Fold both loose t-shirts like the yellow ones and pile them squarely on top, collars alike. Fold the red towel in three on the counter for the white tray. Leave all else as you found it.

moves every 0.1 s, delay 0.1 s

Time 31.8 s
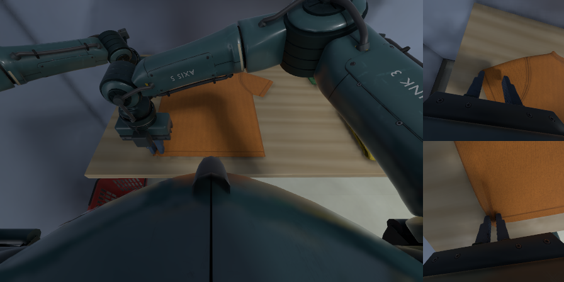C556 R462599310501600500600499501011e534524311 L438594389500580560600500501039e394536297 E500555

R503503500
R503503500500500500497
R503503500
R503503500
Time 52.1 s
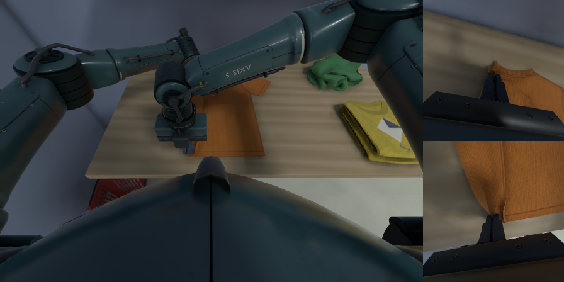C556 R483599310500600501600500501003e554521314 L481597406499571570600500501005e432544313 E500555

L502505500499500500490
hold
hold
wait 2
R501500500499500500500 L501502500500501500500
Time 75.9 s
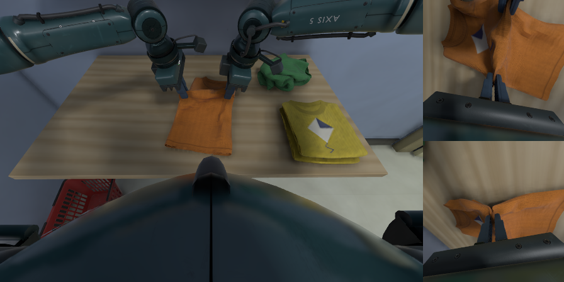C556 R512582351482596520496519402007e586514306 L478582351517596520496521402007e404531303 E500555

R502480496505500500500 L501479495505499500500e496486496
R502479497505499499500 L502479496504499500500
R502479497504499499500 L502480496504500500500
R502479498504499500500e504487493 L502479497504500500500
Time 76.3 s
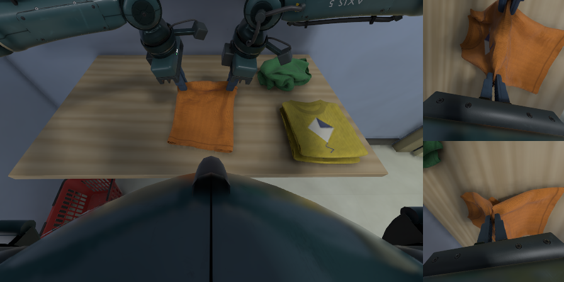C556 R512573349483595527498527404007e588509303 L479573349517595527497528404007e402525302 E500555

R502479498504499500500e503487493 L501479498504499499500
R502479499504500500500 L501479498503499499500
R501480499503500500500 L501480499503499500500
R502479499503499500500 L502479499503499500500
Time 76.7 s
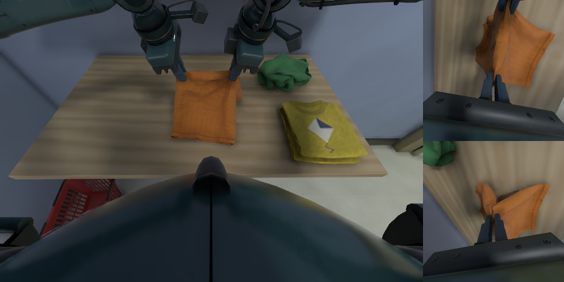C556 R513564348482593532498532405007e590504300 L480564348518593532498533406007e401522301 E500555

R502479499503499499500 L502479499503500500500
R502478500503499499500 L501479499503500500500
R502478500503499500500 L501479499503499500500
R502479499503500500500 L502479499503499500500
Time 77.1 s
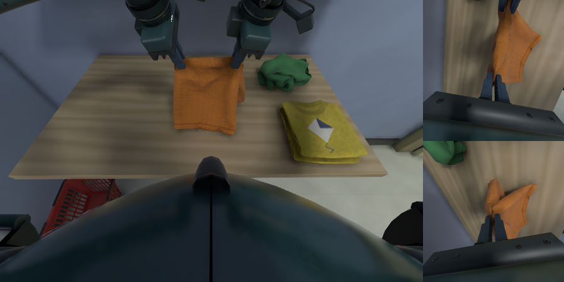C556 R514555348483592536500536407007e591500298 L480555348517591537499537407007e402518300 E500555

R502479499503500500500 L502478499
R502478500503499500500 L502478499502499499500
R502479500 L502479499502499499500e502488497
R502480500502500500500 L502480500502500500500e503487497
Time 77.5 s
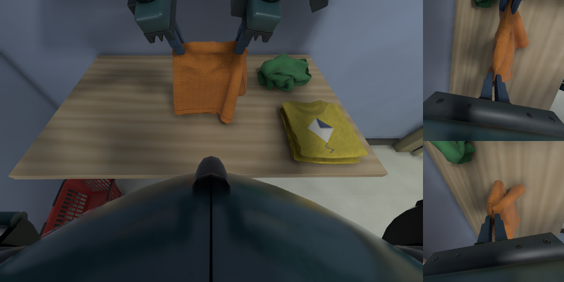C556 R515546348482590539501540408007e593497295 L481546347517590540500540408007e403514299 E500555

R501483500 L501483500
R502487500501500499500e499492495 L501487500501500500500
R501491500 L501491500
R500495500
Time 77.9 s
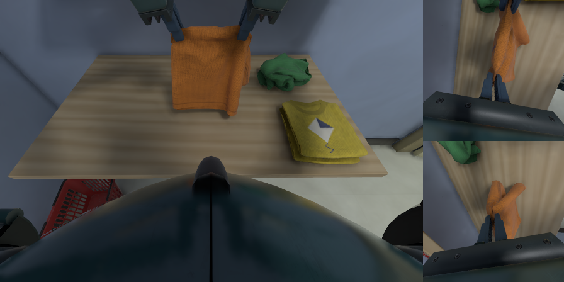C556 R516539348483590541501541409007e593494293 L482539347517589541500542409007e404509299 E500555

L500499500
hold
hold
hold
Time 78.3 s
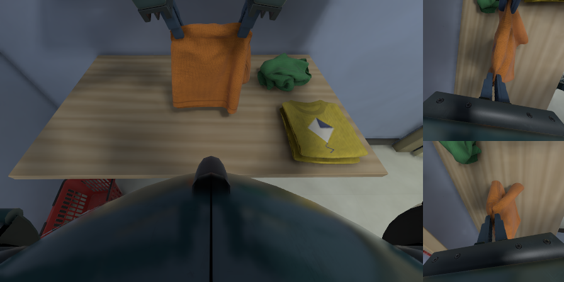C556 R516539348483590541501541409007e592494293 L482538347517589541500542409007e404509299 E500555

hold
hold
hold
hold
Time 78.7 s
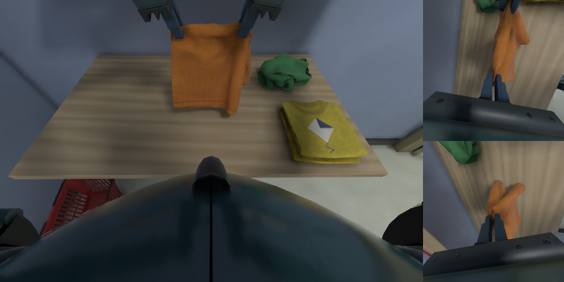C556 R516539348483590541501541409007e592494293 L482538347517589541500542409007e404509299 E500555

hold
hold
hold
hold
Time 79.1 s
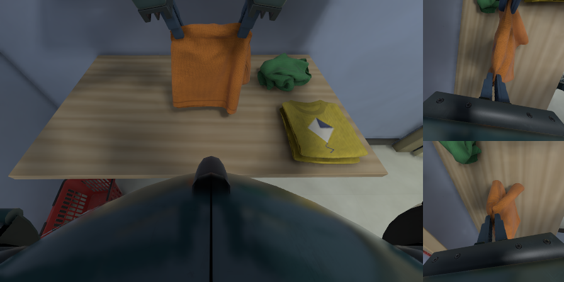C556 R516539348483590541501541409007e592494293 L482538347517589541500542409007e404509299 E500555

hold
hold
hold
B500499500
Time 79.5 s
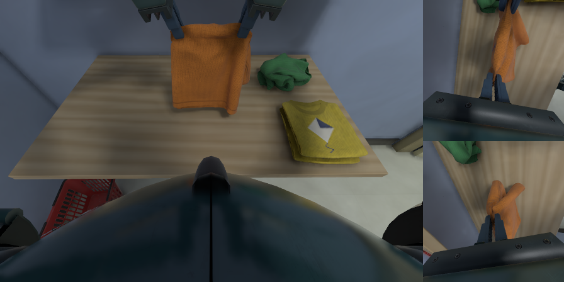C556 R516539348483590541501541409007e592494293 L482539347517589541500542409007e404509299 E500555

B500496500
B500491500
B500486500
B500481500
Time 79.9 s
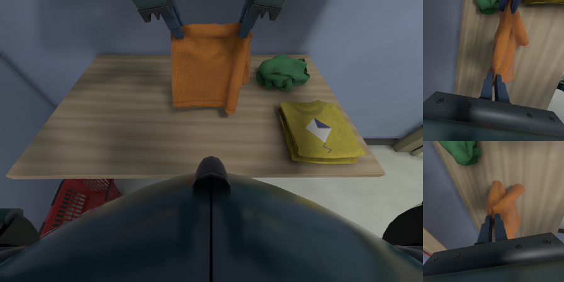C556 R516539348483590541501541409007e592494293 L482539347517589541500542409007e404509299 E500555

B500477500
B500473501
B500470501
B500467500
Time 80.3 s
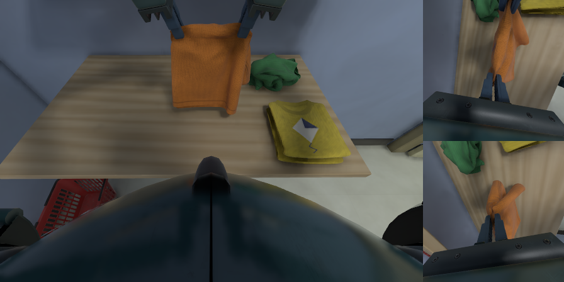C556 R516539348483590541501541409007e591494293 L482539347517589541500542409007e403509299 E500555

B500465500
B500463500
B500463500
B500462501
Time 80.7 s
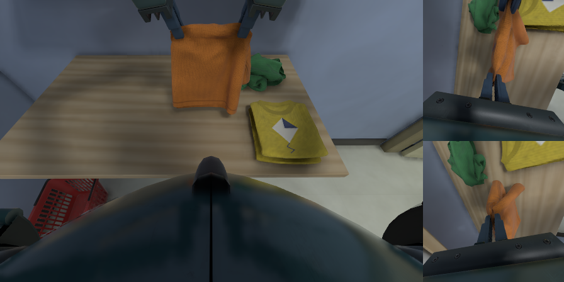C556 R516539348483590541501541409007e590494293 L482539347517589541500542409007e402509299 E500555

B500463501
B500464500
B500467500
B500469500
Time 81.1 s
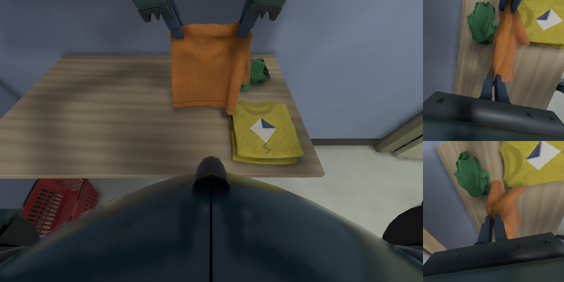C556 R516539348483590541501541409007e590494293 L482538347517589541500542409007e403509299 E500555

B500473500
B500477500
B500481501
B500485501
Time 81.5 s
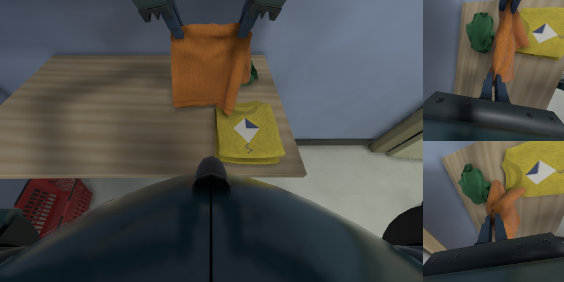C556 R516539348483590541501541409007e591494293 L482538347517589541500542409007e403509299 E500555

B500490500
B500495500
hold
hold
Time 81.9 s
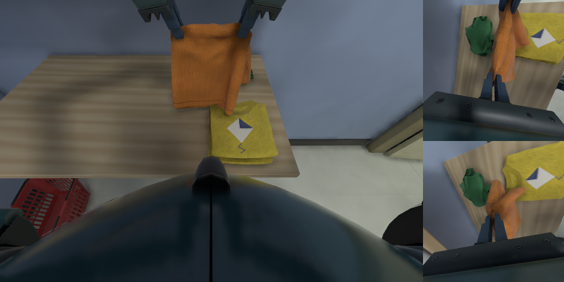C556 R516539348483590541501541409007e592494293 L482538347517589541500542409007e404509299 E500555

hold
hold
hold
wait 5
R503500501501500500500 L503500501501500500500
